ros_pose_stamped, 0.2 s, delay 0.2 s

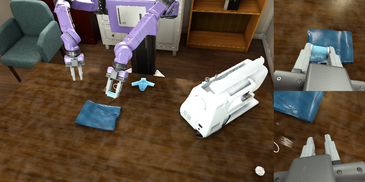R 662 -167 164, 34 5 -94, 48 -87 13, 26. L 735 54 160, 64 -17 -75, -15 -98 9, 39. Camera 1359 384 923, -64 -21 -74, -24 97 -7
right_pose: {position: {x: 0.6619, y: -0.1672, z: 0.1640}, orientation: {x: 0.951, y: 0.255, z: 0.172, w: 0.022}}
right_gripper: {position: 0.0263}
left_pose: {position: {x: 0.7347, y: 0.0542, z: 0.1597}, orientation: {x: 0.933, y: -0.054, z: 0.348, w: 0.070}}
left_gripper: {position: 0.0394}

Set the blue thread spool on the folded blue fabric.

right_pose: {position: {x: 0.6619, y: -0.1670, z: 0.1641}, orientation: {x: 0.951, y: 0.255, z: 0.172, w: 0.022}}
left_pose: {position: {x: 0.7610, y: -0.0031, z: 0.0810}, orientation: {x: 0.908, y: -0.096, z: 0.396, w: 0.101}}
left_gripper: {position: 0.0364}
